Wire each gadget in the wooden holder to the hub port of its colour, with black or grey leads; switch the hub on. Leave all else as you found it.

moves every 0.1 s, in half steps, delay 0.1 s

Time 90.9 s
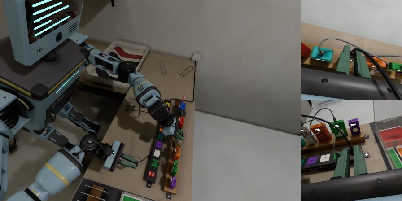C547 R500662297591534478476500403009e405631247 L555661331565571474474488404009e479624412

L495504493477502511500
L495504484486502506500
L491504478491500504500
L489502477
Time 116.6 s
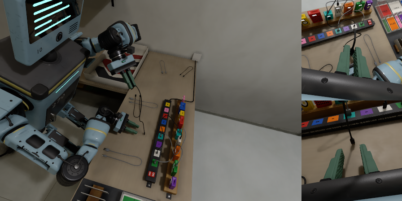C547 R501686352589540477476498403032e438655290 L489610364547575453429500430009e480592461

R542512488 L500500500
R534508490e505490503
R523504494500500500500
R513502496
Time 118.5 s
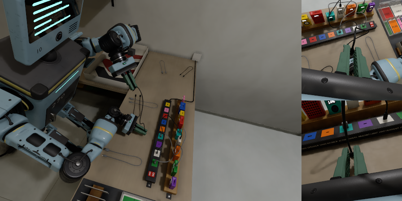C547 R511681348588540474473497404009e440650288 L492614365551572453432501427009e480595463

R529436470 L535560511494482486500
R535446462501498503500 L545568514490478484500
R542454456503498504500 L548576515489474481500
R544462453503500504500 L550582516488474479500
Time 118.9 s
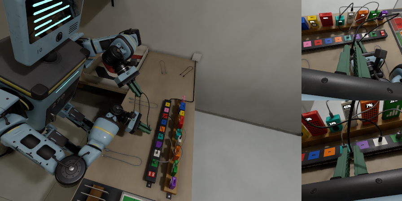C547 R518668341587543476475498403009e440642282 L500628367566563458445503417009e482604464

R540464455503498504500 L550580516488474479500
R535468462503498504500 L547582517489474481500
R529470470503498504500 L544582515489476481500
R520476479 L540578513491478482500
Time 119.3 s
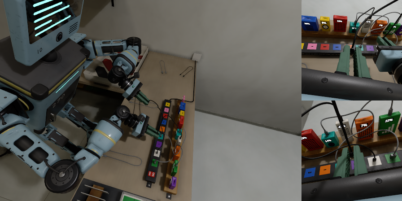C547 R526661332586546478476500403009e439636277 L511646371581549468462502407009e483618463

R514480485501500503500 L536572513492480485500
R510486489e502482496 L526554511495486488500
R505490494 L515534505496492494500
L508516502497496496500
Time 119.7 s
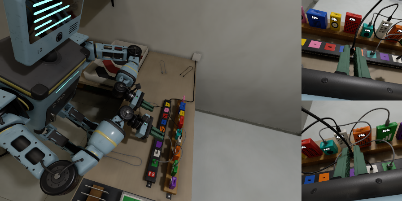C547 R529657329586547479476500403009e439633276 L518660373589539477475500403009e483627460

L502506501
hold
hold
hold
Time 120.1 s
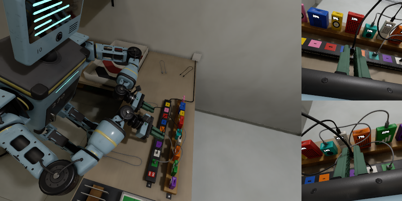C547 R529656329586547479476500403009e439633276 L519662373590538478476500403009e483628460

hold
hold
hold
hold
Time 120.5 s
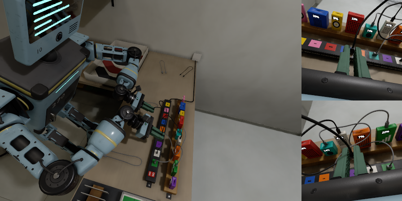C547 R529656329586547479476500403009e439633276 L519662373590538478476500403009e483628460

hold
hold
hold
hold
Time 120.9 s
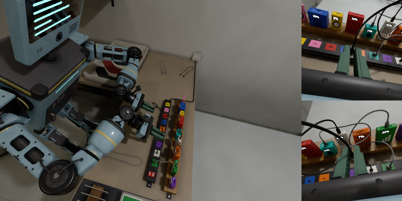C547 R529656329586547479476500403009e439633276 L519661373590538478476500403009e483628460

hold
hold
hold
hold
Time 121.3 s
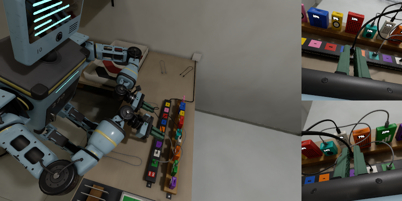C547 R529656329586547479476500403009e439633276 L519661373590538478476500403009e483628460

hold
hold
hold
hold
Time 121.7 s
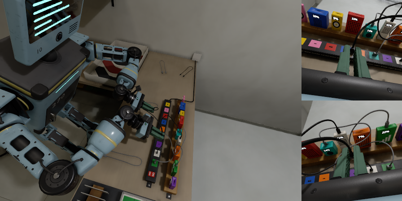C547 R529656329586547479476500403009e439633276 L519661373590538478476500403009e483628460

hold
hold
R503500499
R511502492496500503500
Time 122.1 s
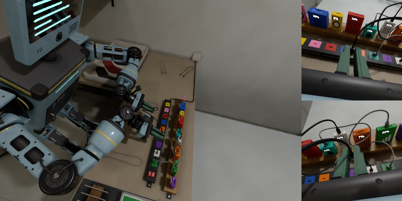C547 R530656328586547479476500403009e439633276 L519661373590538478476500403009e483628460

R524504483493500505500
R542506470487500507500
R556508461482500509500
R559508458482502509500
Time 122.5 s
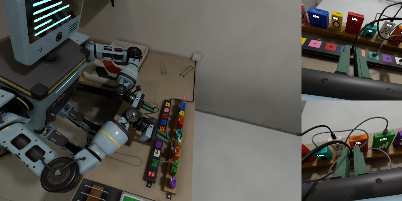C547 R538658322583549474476489403009e442631279 L519661373590538478476500403009e483628460

R557508462484502510500
R547510472487500507500
R533510483492500503500
R518510491
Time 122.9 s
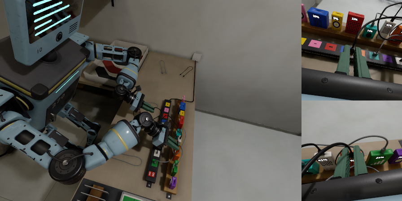C547 R548660316580551469476479405009e445629284 L519662373590538478476500403009e483628460

R511506496
R508506497
R508508497
R508510497
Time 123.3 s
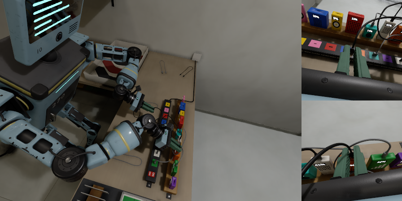C547 R551661315580551468476479405009e446630286 L519661373590538478476500403009e483628460

R507508499
R507508499503500504500
R510508498503500508500
R512510499502500510500
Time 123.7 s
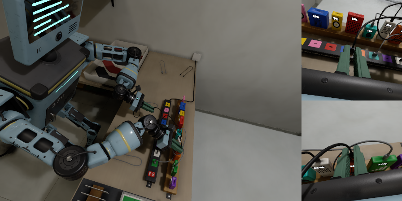C547 R552662315579553469476479405009e446629287 L518661373590538478476500403009e483628460

R512510499503500508500
R511508496502500505500
R511506496
R504506502498498495500
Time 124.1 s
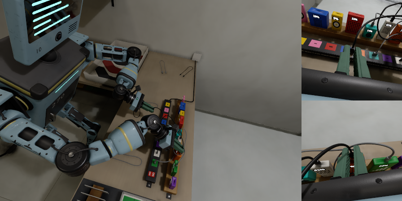C547 R553662315577556469477479405009e447628289 L518661374590538478476500403009e483628460

R496506507496498487500
R491506513492498485500
R492506516492498489500
R496506516494498495500
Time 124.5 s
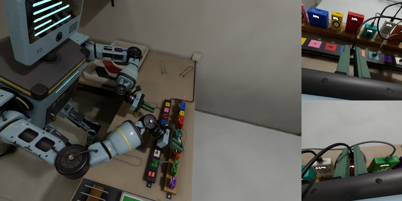C547 R552662317582546467476476406009e446631288 L519661373590538478476500403009e483628460

R503506517496500500500
R504506515496500503500
R502508514
R500508509510498498500
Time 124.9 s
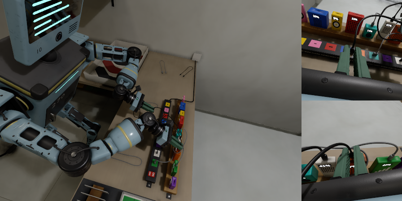C547 R552662319582545464475472407009e447630290 L519661373590538478476500403009e483628460

R499510506522498496500
R497512501530498495500
R497514496529498496500
R497518492523498498500
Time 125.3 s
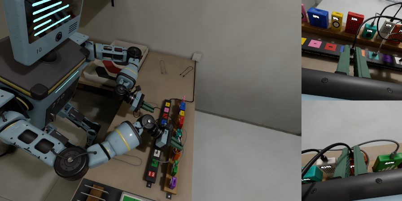C547 R552662318584546473475489404009e445633285 L518661373590538478476500403009e483628460

R496520489516500499500
R496526489512500504500
R498528495511500510500
R503532499509500513500
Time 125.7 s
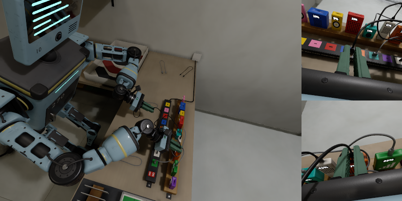C547 R551663315584549477475498403009e443634282 L518661373590538478476500403009e483628460

R504530502505500516500
R501530503504500513500
R498530504503500508500
R498530504498498495500
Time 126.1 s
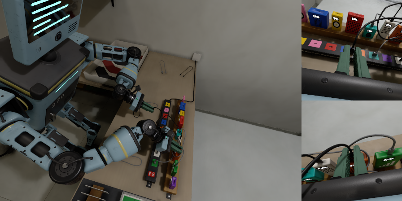C547 R552663315582553478475499403009e444633283 L518661373590538478476500403009e483628460

R498528504495498484500
R498528504495500479500e489524495
R501528503496500480500
R501528503498498490500
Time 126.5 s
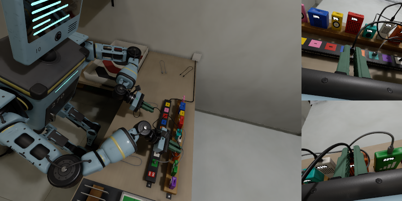C547 R551663315590537476475499403010e441637281 L518661374590538477476500403009e483628460

hold
hold
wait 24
R504524502500500504500
R502520501501500503517
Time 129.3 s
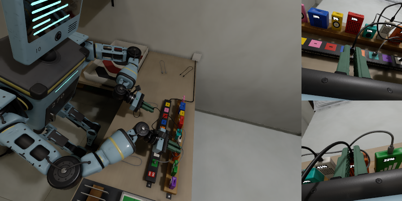C547 R551663315591535476475499403009e441638281 L518661373590538478476500403009e483628460

R502512501
R502506501502498501500
R499502502
R495498502500500500500
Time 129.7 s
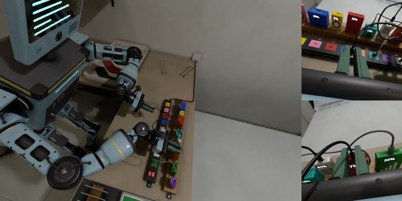C547 R551664316591535477476500403026e441638280 L519662373590538478476500403009e483628460

R482490504
R470490507
R454486506
R440482503
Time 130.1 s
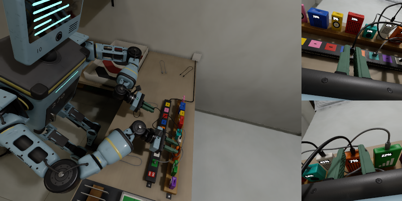C547 R544661317591535477475500403026e438637277 L519661373590538477476500403009e483628460

R425478498
R413478490501500503500 L500502500
R405482484502500510500 L501504498
R404486481504498520500 L501508498
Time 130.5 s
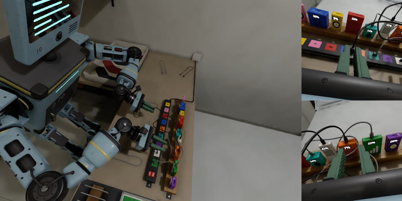C547 R526656315590537477476500403026e430636266 L519662373590538478476500403009e483628460

R402490477508496533500 L502514496
R400496477509496545500 L500518496
R397498477509496549500e459454457 L501520494
R393498477510494552500e457452461 L501522494
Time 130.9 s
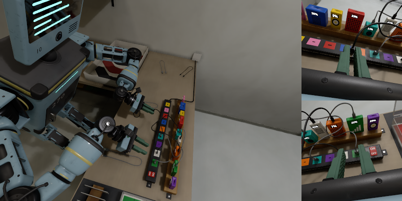C547 R504655310576563483479499402026e420628255 L519665372590538478476500403009e483630459

R395496477511494550500 L502526492
R395496477511494550500 L503532490
R397496477511496550500 L504536488
R404492481510496547500 L504536488
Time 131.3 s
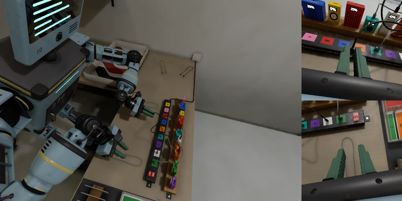C547 R481654305548587491484499401026e410621248 L520672370590538478476500403009e482634456

R428494486507496535500 L502528492
R454496490504498522500 L500518496e500502491
R478498495503498513500 L501508498
hold
